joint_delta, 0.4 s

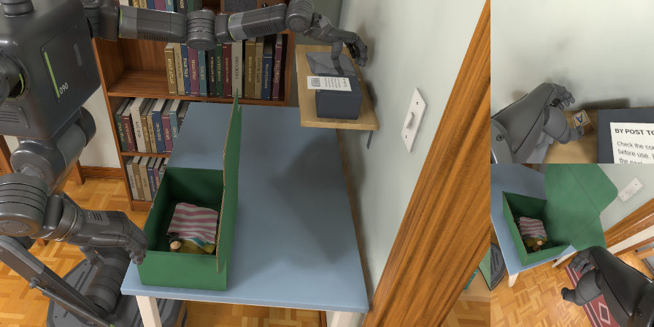R joints 43 106 -58 124 110 -38 -29, 316 -379 1034, 0 0 -100, 77 64 0, 44, tips 15 17 124, 21 76 125, 4 76 125, -13 77 121, -28 79 110. L joints 76 23 -44 48 24 -60 50, 765 307 1137, 37 -8 -92, -82 -49 -29, 53, tips 14 -13 124, 21 -81 125, 4 -81 125, -12 -81 122, -27 -84 110. Torso joints 380. Base. Camera 616 -801 1623, -11 78 -62, 99 15 1

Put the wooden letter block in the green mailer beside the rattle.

R500500500500500500500499t500500500i500500500m500499499r500500500l500500500 L496500500499498505502501t500500500i500500500m500500500r500500500l500500500 B500500500
